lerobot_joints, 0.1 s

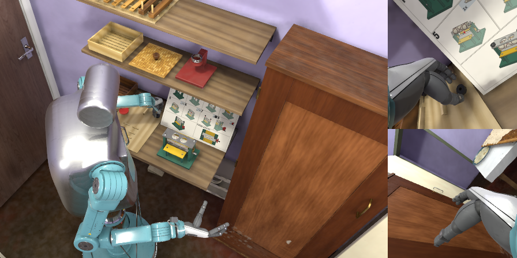R joints -26 3 24 132 40 -24 85, 395 -348 312, 87 48 14, 50 -81 -31, 96, tips 15 -12 123, 21 106 124, 4 106 125. L joints -10 33 1 103 -1 -68 61, 368 458 53, 2 2 -100, -68 -74 -3, 43, tips 15 -17 125, 21 -74 126, 4 -75 126. Torso joints 487. Base. Camera 44 -839 1534, 26 58 -77, 95 -31 8
{"right_j1.pos": -26.3, "right_j2.pos": 3.4, "right_j3.pos": 24.2, "right_j4.pos": 132.3, "right_j5.pos": 40.3, "right_j6.pos": -23.9, "right_j7.pos": 84.9, "right_grip.pos": 100, "right_thumb_x.pos": 15.0, "right_thumb_y.pos": -12.0, "right_thumb_z.pos": 123.1, "right_index_x.pos": 21.2, "right_index_y.pos": 105.6, "right_index_z.pos": 124.3, "right_middle_x.pos": 4.0, "right_middle_y.pos": 106.3, "right_middle_z.pos": 125.3, "left_j1.pos": -10.5, "left_j2.pos": 32.7, "left_j3.pos": 0.5, "left_j4.pos": 103.1, "left_j5.pos": -1.2, "left_j6.pos": -67.9, "left_j7.pos": 60.9, "left_grip.pos": 45, "left_thumb_x.pos": 15.0, "left_thumb_y.pos": -16.5, "left_thumb_z.pos": 124.8, "left_index_x.pos": 21.1, "left_index_y.pos": -74.4, "left_index_z.pos": 125.6, "left_middle_x.pos": 3.7, "left_middle_y.pos": -74.5, "left_middle_z.pos": 125.8, "t1.pos": 486.6, "forward.pos": 0.0, "left.pos": 0.0, "turn_left.pos": 0.0}

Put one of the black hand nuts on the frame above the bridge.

{"right_j1.pos": -26.4, "right_j2.pos": 3.5, "right_j3.pos": 24.2, "right_j4.pos": 132.3, "right_j5.pos": 40.3, "right_j6.pos": -23.9, "right_j7.pos": 84.9, "right_grip.pos": 100, "right_thumb_x.pos": 15.0, "right_thumb_y.pos": -12.0, "right_thumb_z.pos": 123.1, "right_index_x.pos": 21.2, "right_index_y.pos": 105.6, "right_index_z.pos": 124.3, "right_middle_x.pos": 4.0, "right_middle_y.pos": 106.3, "right_middle_z.pos": 125.3, "left_j1.pos": -9.7, "left_j2.pos": 32.2, "left_j3.pos": 0.1, "left_j4.pos": 100.2, "left_j5.pos": -0.2, "left_j6.pos": -66.2, "left_j7.pos": 60.4, "left_grip.pos": 37, "left_thumb_x.pos": 15.5, "left_thumb_y.pos": -23.1, "left_thumb_z.pos": 123.3, "left_index_x.pos": 21.1, "left_index_y.pos": -69.5, "left_index_z.pos": 124.6, "left_middle_x.pos": 3.7, "left_middle_y.pos": -71.6, "left_middle_z.pos": 124.8, "t1.pos": 486.6, "forward.pos": 0.0, "left.pos": 0.0, "turn_left.pos": 0.0}
